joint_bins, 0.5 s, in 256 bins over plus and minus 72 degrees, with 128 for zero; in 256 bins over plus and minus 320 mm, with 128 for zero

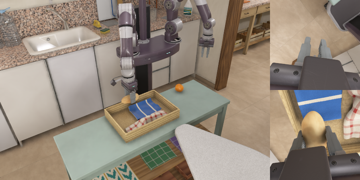R joints 33 21 32 94 1 33 -124, 379 -391 112, 0 2 -100, 100 -1 0, 47. L joints 19 -7 39 118 0 31 -70, 304 274 163, -1 0 -100, -77 -64 1, 22. Torso joints 756. Base. Camera 1290 -893 844, -72 43 -55, 53 84 -5

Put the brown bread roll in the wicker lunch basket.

141 152 126 108 128 127 116 121 128 128 128 128 128 128 128 61 128 128 128 128
